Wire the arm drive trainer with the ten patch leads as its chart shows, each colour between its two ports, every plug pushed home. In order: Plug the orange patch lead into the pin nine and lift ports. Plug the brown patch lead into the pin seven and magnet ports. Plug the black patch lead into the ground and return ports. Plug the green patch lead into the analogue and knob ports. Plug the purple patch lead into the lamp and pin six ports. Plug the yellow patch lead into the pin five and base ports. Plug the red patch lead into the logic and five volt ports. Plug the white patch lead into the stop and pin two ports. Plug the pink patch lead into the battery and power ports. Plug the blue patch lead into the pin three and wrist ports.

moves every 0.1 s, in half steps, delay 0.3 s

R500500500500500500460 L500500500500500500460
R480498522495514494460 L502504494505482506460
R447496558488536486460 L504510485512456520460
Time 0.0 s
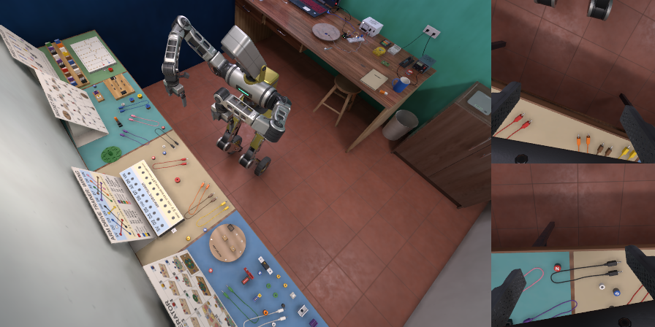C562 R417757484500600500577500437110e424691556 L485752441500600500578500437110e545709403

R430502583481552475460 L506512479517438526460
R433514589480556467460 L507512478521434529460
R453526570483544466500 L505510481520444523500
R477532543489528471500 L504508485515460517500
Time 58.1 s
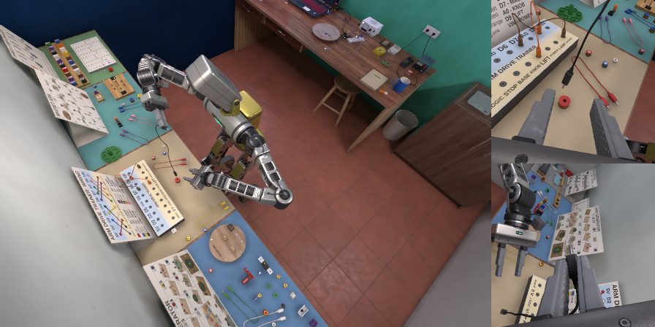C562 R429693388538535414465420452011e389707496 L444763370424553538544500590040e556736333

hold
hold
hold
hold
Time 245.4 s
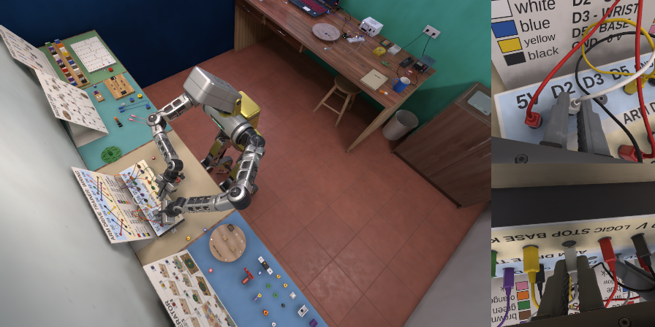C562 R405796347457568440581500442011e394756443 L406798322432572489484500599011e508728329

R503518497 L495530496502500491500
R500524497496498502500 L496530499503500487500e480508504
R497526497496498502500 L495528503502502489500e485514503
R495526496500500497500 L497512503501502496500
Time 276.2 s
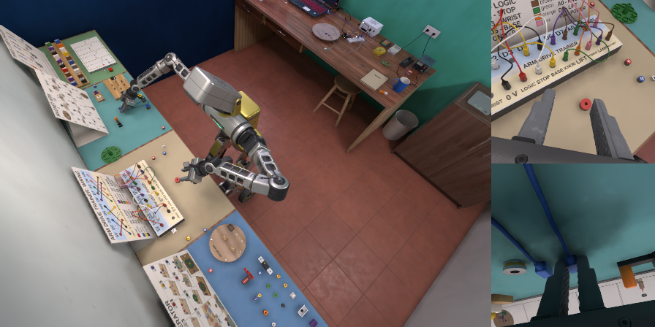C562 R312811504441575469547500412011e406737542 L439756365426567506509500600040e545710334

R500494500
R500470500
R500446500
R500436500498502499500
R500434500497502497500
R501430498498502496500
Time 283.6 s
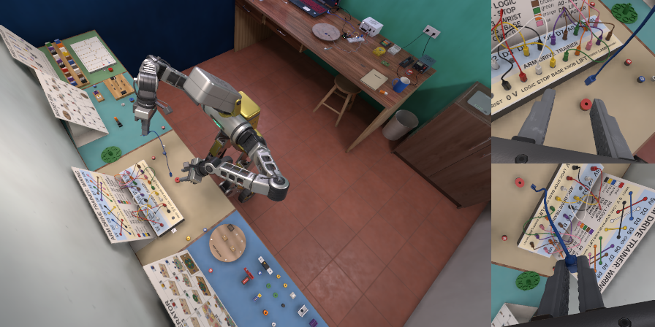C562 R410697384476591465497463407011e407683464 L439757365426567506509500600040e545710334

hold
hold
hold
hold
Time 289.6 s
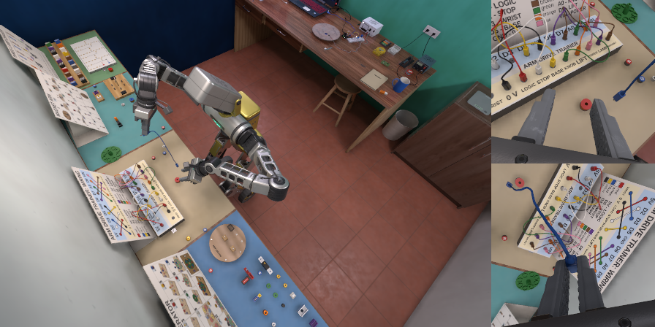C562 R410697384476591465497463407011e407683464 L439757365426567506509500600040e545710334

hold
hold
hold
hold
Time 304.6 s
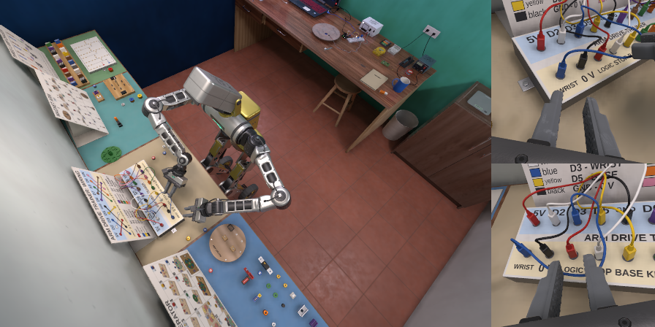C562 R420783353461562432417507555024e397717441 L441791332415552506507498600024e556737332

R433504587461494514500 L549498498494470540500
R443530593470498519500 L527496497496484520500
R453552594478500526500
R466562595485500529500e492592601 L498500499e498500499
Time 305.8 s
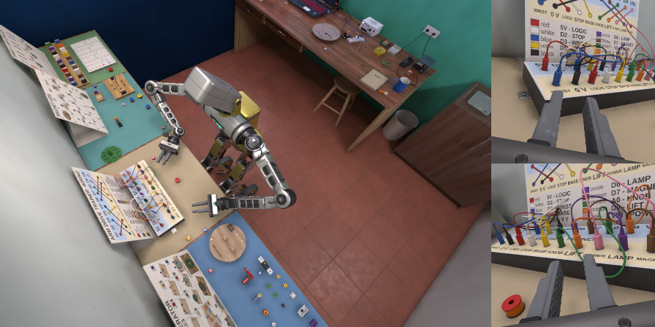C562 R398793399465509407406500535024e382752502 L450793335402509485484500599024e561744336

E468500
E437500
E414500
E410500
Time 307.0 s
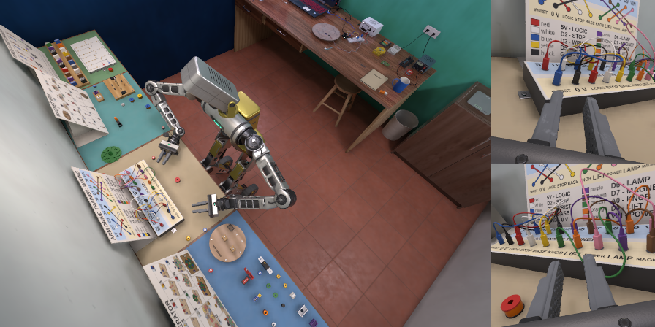C562 R398793399464509407407500536024e382752501 L450793335402509485484500599024e561744336

hold
hold
hold
hold
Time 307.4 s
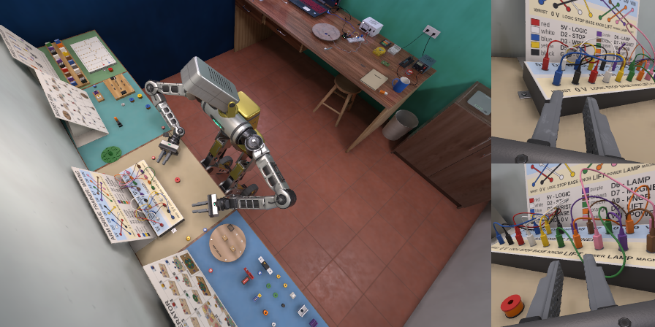C562 R398793399464509407407500536024e382752501 L450793335402509485484500599024e561744336

hold
hold
hold
hold
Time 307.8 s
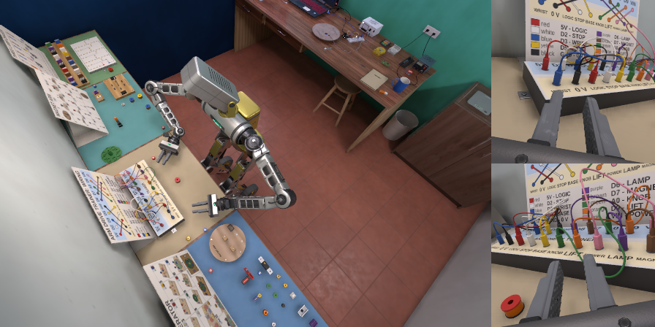C562 R398793399464509407407500536024e382752501 L450793335402509485484500599024e561744336

done
